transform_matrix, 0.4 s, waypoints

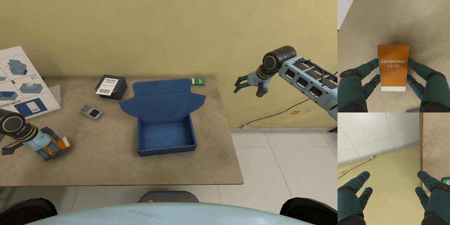R 592 -382 102, 27 -7 -96, 25 97 0, 91, tips 19 -54 131, 19 54 131, -19 54 131, -19 -53 131. L 329 468 35, 1 0 -100, 77 64 0, 47, tips 19 31 130, 19 -33 131, -19 -32 131, -19 31 131. Base. Head 0 56. Camera 124 1 600, 56 0 -83, 0 -100 0
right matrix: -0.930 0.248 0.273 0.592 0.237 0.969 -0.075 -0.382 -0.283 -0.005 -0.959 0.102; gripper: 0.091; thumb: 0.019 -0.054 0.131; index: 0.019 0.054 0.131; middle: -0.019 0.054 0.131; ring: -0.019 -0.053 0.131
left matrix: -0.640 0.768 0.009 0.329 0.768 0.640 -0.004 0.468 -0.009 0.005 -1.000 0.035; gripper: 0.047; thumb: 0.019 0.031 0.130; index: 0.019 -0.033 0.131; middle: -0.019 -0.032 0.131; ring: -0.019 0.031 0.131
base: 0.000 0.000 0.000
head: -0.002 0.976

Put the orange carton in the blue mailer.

right matrix: -0.929 0.248 0.273 0.592 0.237 0.969 -0.074 -0.382 -0.283 -0.005 -0.959 0.102; gripper: 0.092; thumb: 0.019 -0.055 0.131; ring: -0.019 -0.054 0.131
left matrix: -0.644 0.765 0.006 0.327 0.765 0.644 -0.005 0.457 -0.008 0.002 -1.000 0.099; gripper: 0.032; thumb: 0.019 0.017 0.127; index: 0.019 -0.010 0.125; middle: -0.019 -0.007 0.124; ring: -0.019 0.008 0.124
